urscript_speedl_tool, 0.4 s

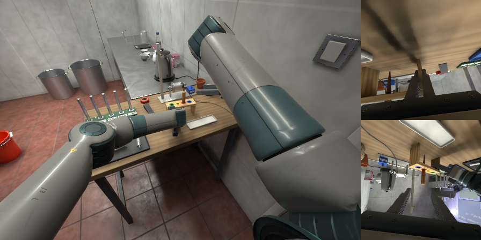R 113 386 679, -82 31 49, -53 -9 -84, 65. L -74 551 697, -25 53 81, -96 0 -29, 10. Camera 591, 0 66 75, 100 0 0

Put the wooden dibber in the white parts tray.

speedl(in_tool([-0.015, 0.005, 0.045, -0.19, -0.46, -0.16]), a=5) # right
rq_move(125) # right
speedl(in_tool([-0.086, 0.000, -0.055, 0.00, 0.00, 0.00]), a=5) # left
rq_move(255) # left
